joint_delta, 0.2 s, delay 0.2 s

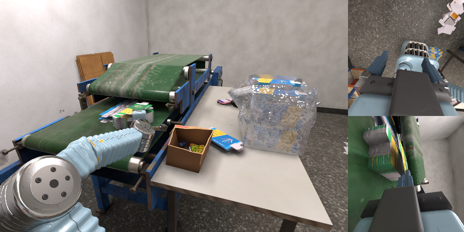R joints -25 43 -117 109 -33 -39 -24, 370 -737 880, 50 -86 -4, 2 -4 100, 0. L joints -22 8 1 73 -19 106 19, 425 202 906, 0 0 -100, 0 -100 0, 94. Torso joints 245. Camera 1 -89 1184, 28 -87 -39, -95 -31 0

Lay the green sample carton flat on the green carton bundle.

R520514518517529479485499
